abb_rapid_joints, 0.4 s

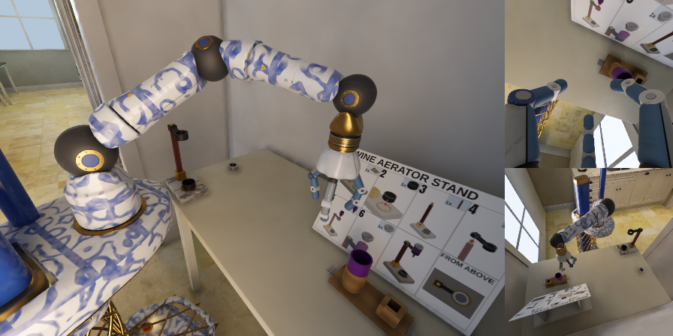R joints 25 57 -68 80 52 77 26, 312 -474 222, -2 0 -100, -49 -87 1, 74, tips 0 -45 146, 38 23 147, -39 22 147. Torso joints 591. Base. Camera -147 -522 562, 76 43 -50, 50 -87 1
MoveAbsJ [24.5,57.2,-68.2,80.2,52.2,77.3,25.6], vmax, fine, tool0;
g_MoveTo 73.8;
Set_thumb [0.0,-44.9,146.3];
Set_index [38.4,22.5,146.6];
Set_middle [-39.4,22.3,146.6];
Set_torso [590.8];
Set_base [0.0,0.0,0.0];

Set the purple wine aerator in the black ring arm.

MoveAbsJ [40.7,67.2,-61.8,60.0,55.3,79.1,28.7], vmax, fine, tool0;
g_MoveTo 74.0;
Set_thumb [0.0,-45.0,146.3];
Set_index [38.7,22.8,146.6];
Set_middle [-39.4,22.2,146.7];
Set_base [0.0,-0.1,0.0];
